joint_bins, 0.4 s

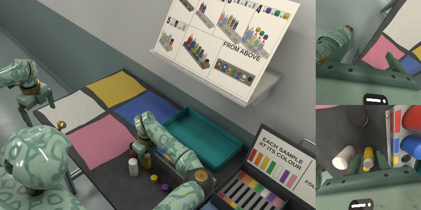R joints 105 23 -85 92 -130 115 -40, 553 -81 52, 0 0 -100, 94 -34 -1, 46. L joints 149 68 -106 115 164 -133 7, 438 331 221, 0 -1 -100, 100 0 0, 110. Torso joints 174. Base. Camera -45 -443 962, 67 35 -66, 46 -89 0

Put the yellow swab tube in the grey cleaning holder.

128 128 128 128 128 128 128 95 128 128 128 128 128 128 128 255 128 128 128 128
